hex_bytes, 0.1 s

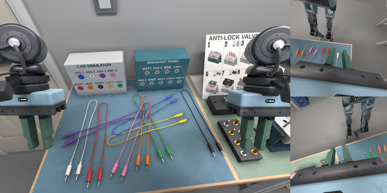R 245 302 143, 0 83 -56, -100 0 0, 23. L -237 299 144, 1 83 -56, -100 1 0, 23. Base. Head 0 46. Camera 515, 0 72 70, 100 0 0

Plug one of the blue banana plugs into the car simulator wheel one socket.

7F28047F67A9800882CB980C7D380985080D78ACAC800800800800800
